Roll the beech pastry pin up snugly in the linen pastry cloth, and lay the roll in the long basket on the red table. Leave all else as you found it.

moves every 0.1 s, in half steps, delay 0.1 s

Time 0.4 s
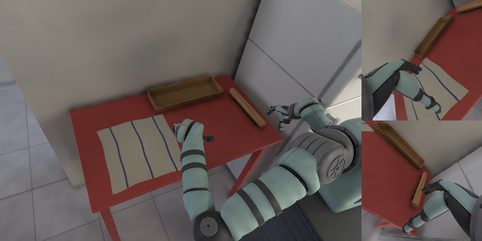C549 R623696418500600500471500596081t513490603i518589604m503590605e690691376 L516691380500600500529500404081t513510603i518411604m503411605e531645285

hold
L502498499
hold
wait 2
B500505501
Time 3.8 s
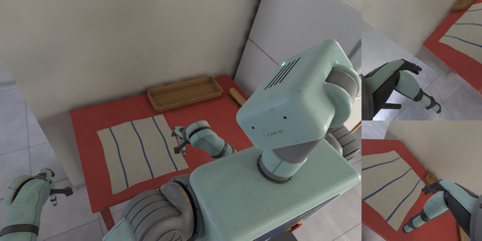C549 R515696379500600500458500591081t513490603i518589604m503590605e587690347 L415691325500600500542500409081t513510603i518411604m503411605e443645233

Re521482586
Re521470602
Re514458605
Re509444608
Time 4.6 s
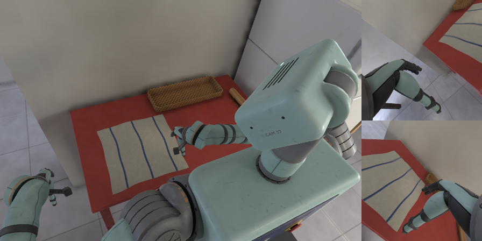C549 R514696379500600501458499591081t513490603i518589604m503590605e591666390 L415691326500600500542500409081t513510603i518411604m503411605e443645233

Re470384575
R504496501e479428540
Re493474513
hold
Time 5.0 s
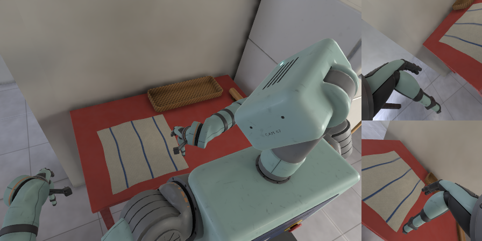C549 R515696379500600500458500591081t513490603i518589604m503590605e587650400 L415691326500600500542500409081t513510603i518411604m503411605e443645233

hold
R506496501500498500500 L504494501500502500500
R524490519499490498500t500501500i500499500 L506488516500512500500t500494501i500506501m500506500
R543484540499480496500t500511503i500493502m500496501 L510480534500524500500t500489501i500511501m500512500
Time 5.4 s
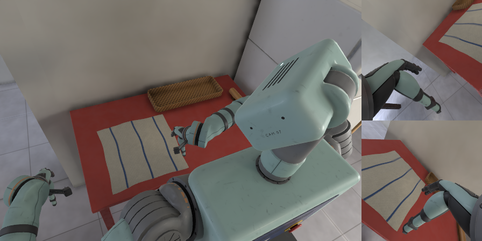C549 R516695380501600500456500590081t513490603i518589604m503590605e590649401 L415691326500600500540500409081t513510603i518411604m503411605e442644235

R565476560497468495500t500502501i500499501m500498500 L514472549500532500500t500489501i500512501m500512500
R581472572498462493500t500501501i500499501m500497500 L515468555502538500500t500488500i500511500m500512500
R587470578498458493500 L516464558502542500500t500489500i500511500m500512500
R589468581496456493500 L516464558502542500500t500488500i500511500m500512500
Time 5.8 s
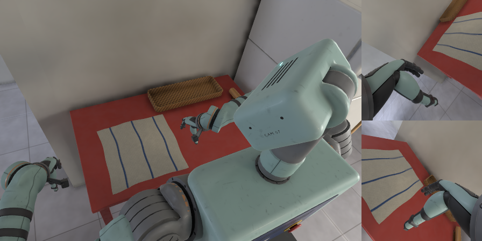C549 R530691394505600499436504577080t513494605i518586605m503587605e616638406 L417685337500600500516500401058t513496605i518426606m504425605e434640244

R587466580496456491500m500499500 L515466555502542500500t500488500i500511500m500511500e470498560
R587468578498456491500 L513468555500542500500t500491499i500504499m500502499e473506565
R587468578498456493500 L514468557500542498500t500501500i500502500m500502500
R587468580498456493500 L514466557502542499500t500498500i500502500m500502500
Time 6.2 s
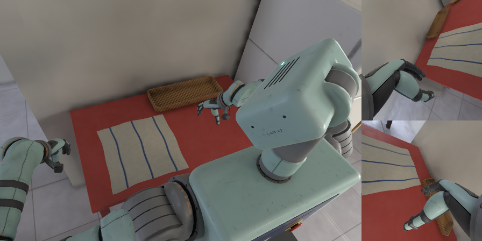C549 R550684411512599500415510551080t513493604i518586605m503586605e640622401 L420679350500600500483500401035t513484604i518436605m504435605e427639258

R588466583498456491500 L514466557502542500500t501490499i500508499m500505500
R589468581498456491500 L514466557500540500500t500499500i500502500m500502500
R589470579496456491500 L516466558500540500500t500493498i500505499m500503499
R587468578496456491500 L516466558502542500500t499503500i500497500m500499500
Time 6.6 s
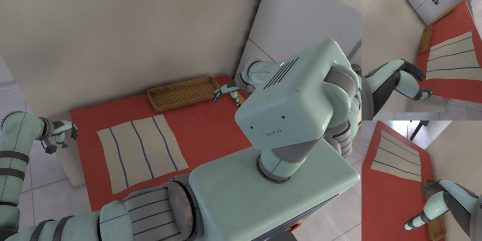C549 R569677430517598502404516521080t513493604i518586605m503586605e649613395 L423672363501600500453501412028t513480604i518441605m504439605e424640276

R587468578498454493500 L514466557502542500500i500498500
R587468578498454491500 L515466555502540500500m500499501
R588470576498456491500 L515466555502540500500
R584470575498456491500 L515468555500540500500
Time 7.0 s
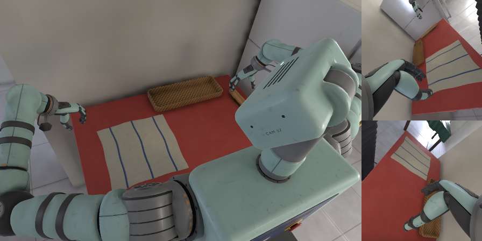C549 R588671448521598506403522488080t513493604i518586605m503586605e647613396 L426665376501600501428502431031t512482604i518439605m504438605e424638296

R579470570498460491500 L513470553500538500500
R570474564498464491500 L512470549502536500500
R552480546500472492500 L509476535502528500500
R534486527500480492500 L505484520500518500500
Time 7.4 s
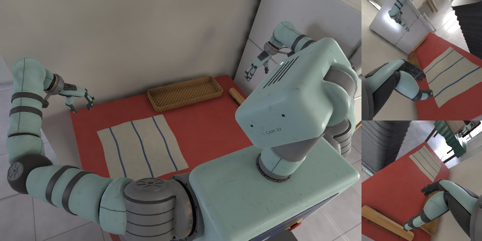C549 R605665464522597511411525461080t513493604i518586605m503586605e637615402 L429659388502600501411502454031t512482604i518439605m504438606e428632314

R516490510 L502490507
hold
L499498496502500500500
hold
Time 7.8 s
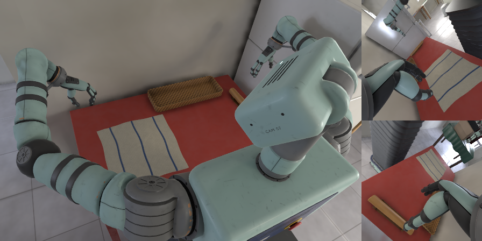C549 R608664466524596512415527455080t513493604i518586605m503586605e634614404 L429658390502600501409502459031t512482604i518439605m504438606e429631316

L500498498
hold
hold
R499496496 L501496496
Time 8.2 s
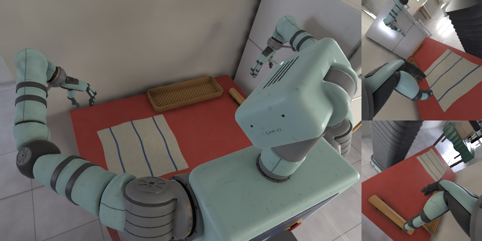C549 R608664466525596512415528456080t513493604i518586605m503586605e633614404 L429658390502600501409502459031t512482604i518439605m504438606e429631316

R500494494 L501494494
hold
hold
hold
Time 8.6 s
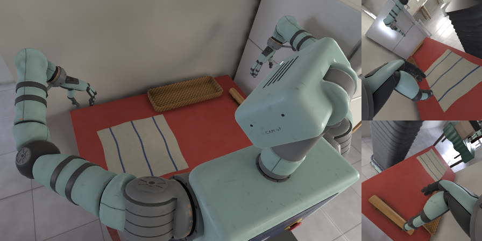C549 R608664466525596512415528455080t513493604i518586605m503586605e634614404 L429658390502600501409502460031t512482604i518439605m504438606e429631316

hold
R500500498 L501500496
R501508496e497516503 L501508496e501510504
R499518496e497532503 L500518498e499520506
R499530496e499546504 L500530498e497532505
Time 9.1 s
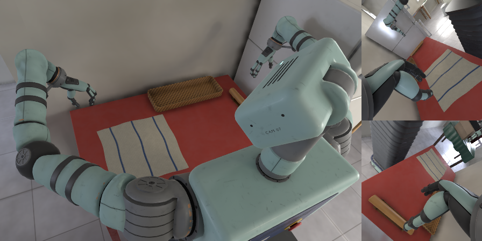C549 R608665466525596512415527456080t513493604i518586605m503586605e634617404 L429659390502600501409502459031t512482604i518439605m504438606e428633316

R500538498e499554504 L500538498e495540503
R500544498e499556506 L500544498500500500500e495544503
R500548498e499556504 L500548498e497546503
R500538498e499546504 L500538498e495540503
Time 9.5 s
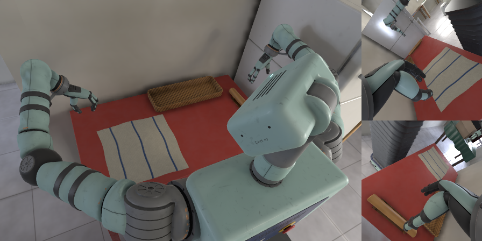C549 R608676466525596512415528455080t513493604i518586605m503586605e635630404 L429669390502600501409502460031t512482604i518439605m504438606e427643316

R501532496e500542506 L501532496e495536503
R501528496e500540506 L501530496e495534505
R501528496e500538506 L500528498e495534505
R499532496e500540506 L500532498498500500500e495536505
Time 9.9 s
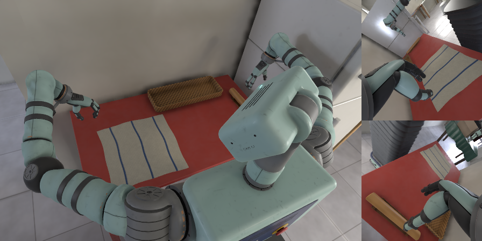C549 R608684466525596512415528456080t513493604i518586605m503586605e636638405 L429678390502600501409502460031t512482604i518439605m504438606e426651315

R499536498e500544506 L500538498e493540504
R500540498e500548506 L500540498e491544502
R500538498e500546506 L500536498e492542500
R500532498e500540506 L501532496e491538502
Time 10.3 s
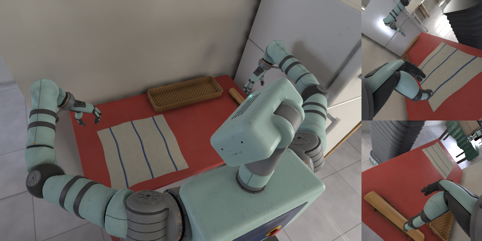C549 R608693466525596512415528456080t513493604i518586605m503586605e638648405 L429687390502600500409502460031t512482604i518439605m504438606e424660315

R501532496e500540506 L501532496e491538502
R501534496498500500500e502542507 L499536496e491540502
R501536496e502544509 L500538498e491542502
R500540498e504548507 L500540500e491544504
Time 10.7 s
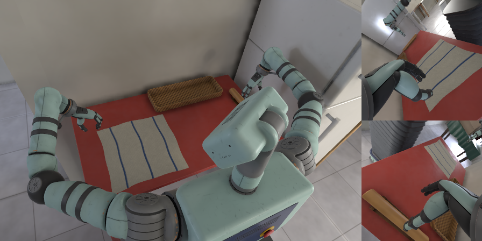C549 R608701466525596511415527455080t513493604i518586605m503586605e640657406 L429695390502600500409502460031t512482604i518439605m504438606e422669314

R500540498e505548505 L500538498e489544501
R499540498e505546505 L501538496e489544501
R501534496e507544506 L501536496e489542501
R501534496e507544506 L501536496e489542501
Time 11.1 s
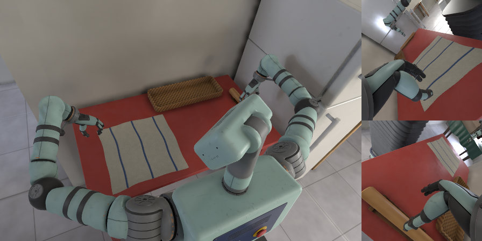C549 R608711466525596511415528455080t513493604i518586605m503586605e642667407 L429704390502600500409502460031t512482604i518439605m504438606e419678314

R501530496e507542506 L501530496e487540501
R501520496501500502500e507536506 L500520498502500500500e487532501
R501510496e503524503 L500510498e491518502
R501498496e497510503 L501498496
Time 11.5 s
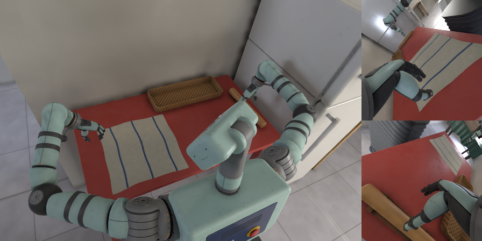C549 R608717466524596512415527455080t513493604i518586605m503586605e644674407 L429711390501600500409501459031t512482604i518439605m504438606e416685313

hold
hold
hold
hold
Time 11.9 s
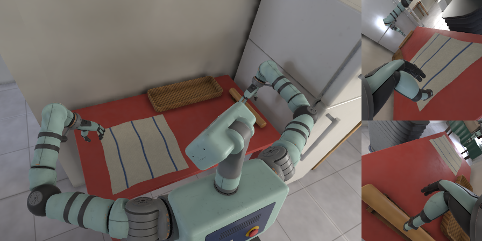C549 R608716466524596512415527456080t513493604i518586605m503586605e644674407 L429710389501600501409502460031t512482604i518439605m504438606e416684313

R502512523500498498500t500505500i500497500m500497500
R509522544t500510500i500492500m500492500
R513536545t500513500i500489500m500488500
R515546537502500500500t500512500i500489500m500488500
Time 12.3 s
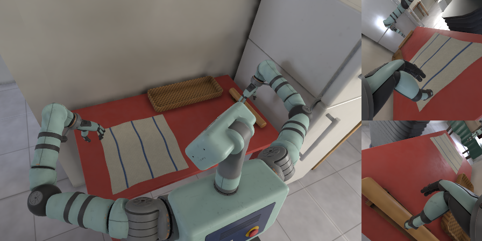C549 R609720472524596512415527455068t513500604i518580606m503581605e637677412 L429710390502600501409502460031t512482604i518439605m504438606e416684313

R514550524t500513500i500489500m500488500
R514552510t500514500i500489500m500488500 L501498496
R514546503t500508500i500489500m500488500
R510534502i500495500m500495500
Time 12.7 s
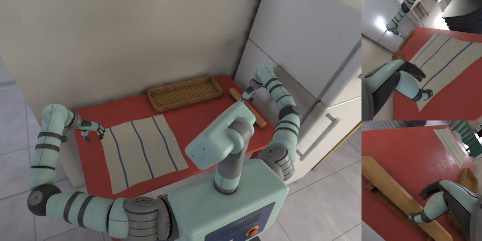C549 R612731477524596513415527455038t513515605i518566606m504566606e633683414 L429710390502600501409502460031t512482604i518439605m504438606e416684313

R504518499t500498500i500495500m500495500
Rt501510499i500494499m500498499
R500500498t502525494i500485496m500493498
Rt503537486i499479492m500490496
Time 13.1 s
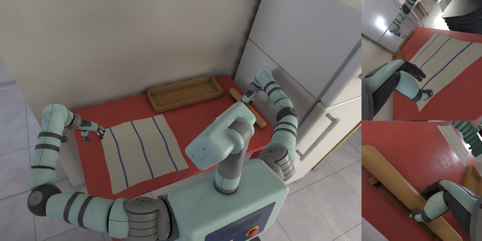C549 R613735478524596513415527455034t513515605i518560605m504561605e632684414 L429710390502600501409502460031t512482604i518439605m504438606e416684313

Rt503533488i499481494
Rt503531490i499480494m500489497
Rt503527491i500481495
Rt502524493i500484496m501491498
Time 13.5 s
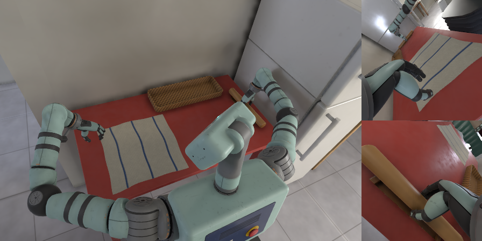C549 R613735478524596513415527455031t513517605i518560605m503561605e632684414 L429710390502600501409502460031t512482604i518439605m504438606e416684313

Rt501519495i500487497m501493498
Rt501515497i499490498m500494499
Rt500512498i499492499m500495499
Rt500510498i500493499m500496499
Rt500509498i500494499
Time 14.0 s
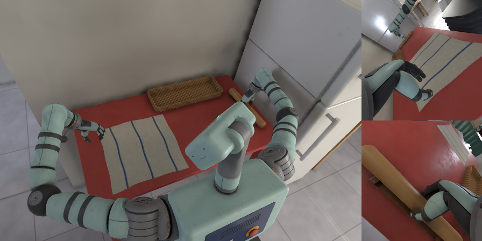C549 R613735478524596513415527455033t513516605i518561606m503561606e632684414 L429710390502600501409502460031t512482604i518439605m504438606e416684313

hold
R499490496t501512498i500493498
R499466496t501516497i500490498m500495499
R497442495t501518496i500489497m500494498
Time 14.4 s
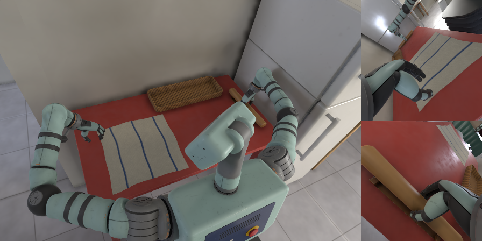C549 R613733478524596513415527455032t513516604i518561605m504561606e633683414 L429710390502600500409502460031t512482604i518439605m504438606e416684313

R485428488t502520495i499488497m500493498
R467426477t502519496
R437452463497500503500
R413480451497500505500
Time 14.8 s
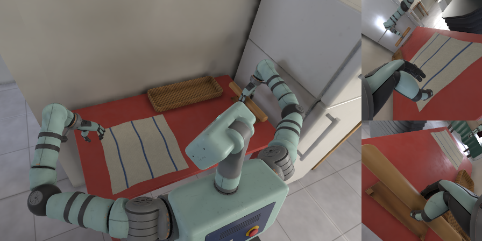C549 R605720474524596513415527455032t513516605i517560605m503561606e636678413 L429710390502600501409502460031t512482604i518439605m504438606e416684313

R405492445497502505500
R401496444497502505500t501517496i500489497m500494498
R401496444496502507500t501516496
R401496444i500490498
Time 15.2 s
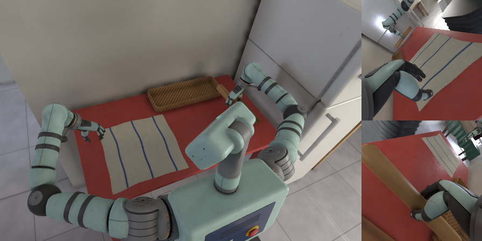C549 R584719462521597511414523455032t513516605i518560605m503561605e637679412 L429710390502600501409502460031t512482604i518439605m504438606e416684313

R401496444499500506500
R401498444498500508500t501518496i499489498
R403496444496502507500
R401496444496502507500t501518496
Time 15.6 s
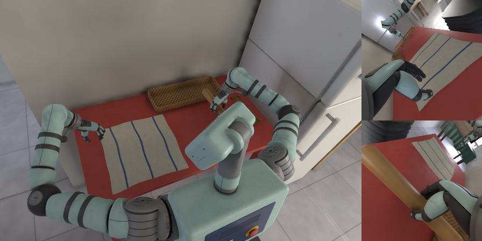C549 R563719450517598509412519456032t513516604i517561606m503561605e631682415 L429711390502600501409502460031t512482604i518439605m504438606e416684313

R400496446496502507500i500488497
R402496446t501517496
R401496444499500506500
R401496444498500508500
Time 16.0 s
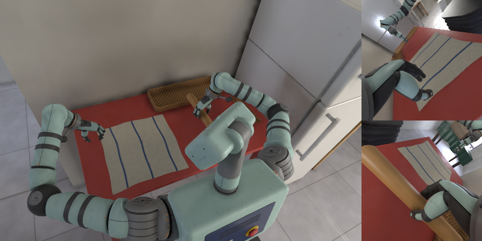C549 R541719439514599507412516456032t513516604i518560605m503561605e620685419 L429711390502600501409502460031t512482604i518439605m504438606e416684313

R403496444498502508500
R403496444498502508500
R404496447497502505500
R402494446497502505500
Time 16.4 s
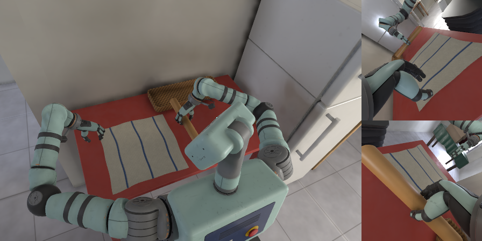C549 R519719427510599505410511457032t513516604i518560605m503561605e604687422 L429711390502600501409502460031t512482604i518439605m504438606e416684313

R403494444498500508500
R403496444498500508500
R404496447498502508500
R405496445499502506500
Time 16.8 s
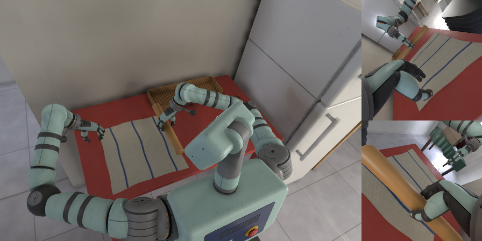C549 R498719415506600503410507457032t513516604i518560605m503561605e586689422 L429711390502600501409502460031t512482604i518439605m504438606e416684313

R405496445499502506500
R403496444498502508500
R404496447498502508500
R412500450499500506500
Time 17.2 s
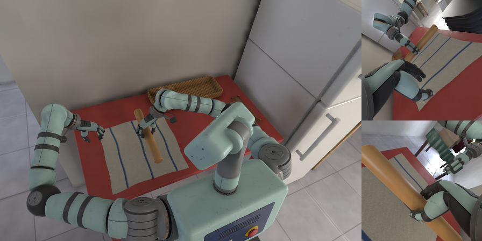C549 R476719403503600501409503459032t513516604i518560605m503561605e567688416 L429711390502600501409502460031t512482604i518439605m504438606e416684313

R436520461499500506500
R461542475
R484548490
R497540497t500517496i500489497
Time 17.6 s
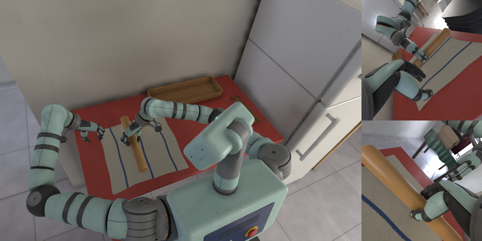C549 R466727398501600500409501459032t513516604i518560605m503561605e558692410 L429711390502600501409502460031t512482604i518439605m504438606e416684313

R502522499
hold
hold
Rt501519495m501493498
hold
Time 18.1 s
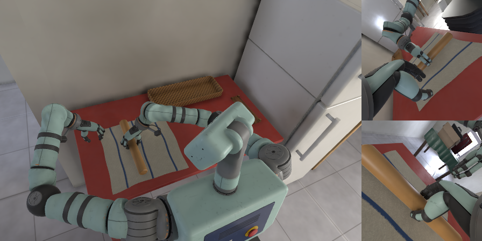C549 R465730398500600500409501458032t512516604i518560605m503561605e558694410 L429711390502600501409502460031t512482604i518439605m504438606e416684313

hold
R504494499 L504496499
R506494500
R506494500 L504496499
